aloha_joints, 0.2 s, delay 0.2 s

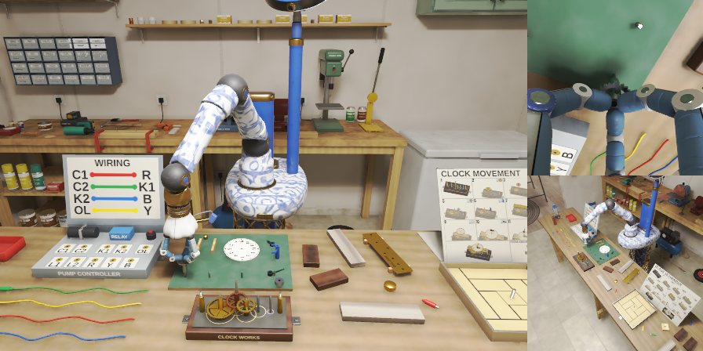R joints 11 40 -14 93 11 48 -23, 534 -183 74, 0 -1 -100, 99 -11 1, 7, tips 0 -13 132, 9 6 132, -10 6 133. Torso joints 579. Base. Camera 1315 72 651, -93 -3 -38, -3 100 0
[0.196, 0.703, -0.239, 1.618, 0.199, 0.837, -0.404, 0.05, 0.000, -0.013, 0.132, 0.009, 0.006, 0.132, -0.010, 0.006, 0.133, 0.579, 0.000, 0.000, 0.000]

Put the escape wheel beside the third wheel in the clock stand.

[0.193, 0.682, -0.243, 1.611, 0.192, 0.866, -0.400, 0.00, 0.000, -0.010, 0.130, 0.007, 0.004, 0.130, -0.005, 0.003, 0.130, 0.579, 0.000, 0.000, 0.000]
